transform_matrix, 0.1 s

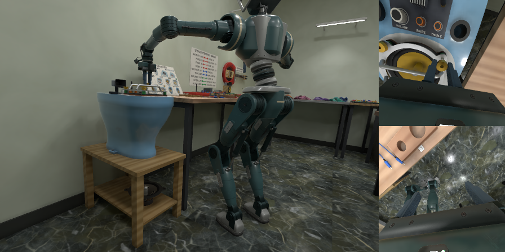R 347 -298 1023, -1 0 -100, 0 -100 0, 110. L 407 543 884, 0 0 -100, 38 -92 0, 25. Base. Camera -795 940 846, 84 -51 -18, -51 -86 5
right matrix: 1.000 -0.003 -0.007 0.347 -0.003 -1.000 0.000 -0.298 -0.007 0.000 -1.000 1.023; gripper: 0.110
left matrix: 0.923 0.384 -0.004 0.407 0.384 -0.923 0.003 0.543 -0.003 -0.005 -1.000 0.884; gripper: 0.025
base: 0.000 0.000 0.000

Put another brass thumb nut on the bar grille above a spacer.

right matrix: 1.000 -0.002 -0.007 0.347 -0.002 -1.000 -0.001 -0.297 -0.007 0.001 -1.000 1.023
left matrix: 0.923 0.384 -0.003 0.407 0.384 -0.923 0.003 0.543 -0.001 -0.004 -1.000 0.868; gripper: 0.009
